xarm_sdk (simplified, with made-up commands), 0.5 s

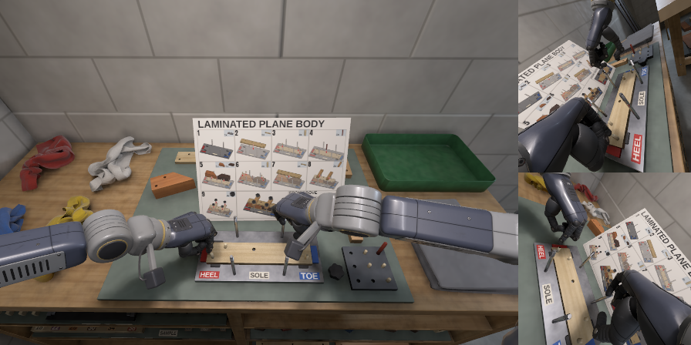R 417 -73 132, 5 -4 -100, 78 63 1, 17, tips 17 24 107, 17 69 108, 7 43 74, -10 40 66, -21 39 60. L 394 125 87, 6 -16 -99, -60 78 -16, 0, tips 21 -44 80, 17 -47 124, 6 -43 74, -10 -41 66, -22 -39 60. Base. Head 0 46. Camera 114 0 646, 69 0 -72, 0 -100 0
right.set_servo_cartesian([417.5, -72.6, 131.7, 179.4, 3.6, 128.9])
right.set_gripper_position(153)
right.move_thumb(16.8, 23.9, 106.6)
right.move_index(17.0, 69.4, 107.8)
right.move_middle(6.6, 43.0, 73.9)
right.move_ring(-9.7, 40.1, 66.0)
right.move_little(-21.1, 39.0, 59.7)
left.set_servo_cartesian([393.7, 124.7, 87.2, -170.7, -3.0, -143.0])
left.set_gripper_position(0)
left.move_thumb(21.1, -44.0, 80.4)
left.move_index(17.3, -47.3, 124.3)
left.move_middle(6.5, -43.4, 74.2)
left.move_ring(-9.7, -40.5, 65.9)
left.move_little(-21.8, -38.8, 60.0)
base.move(0.0, 0.0, 0.0)
head.move(-0.1, 46.0)

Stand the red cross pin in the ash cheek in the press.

right.set_servo_cartesian([419.5, -191.1, 115.5, 180.0, 1.7, 144.7])
right.set_gripper_position(157)
right.move_thumb(16.7, 23.9, 106.5)
right.move_index(17.4, 69.3, 108.0)
right.move_middle(6.6, 43.5, 73.6)
right.move_ring(-9.8, 40.0, 65.6)
right.move_little(-21.3, 39.5, 59.4)
left.set_servo_cartesian([394.3, 124.6, 85.7, -170.7, -3.0, -142.9])
left.move_thumb(21.5, -44.8, 80.6)
left.move_index(16.6, -48.1, 124.6)
left.move_middle(6.6, -43.5, 74.7)
left.move_ring(-9.7, -40.1, 66.0)
left.move_little(-21.7, -38.8, 60.0)
base.move(-0.1, 0.2, 0.0)
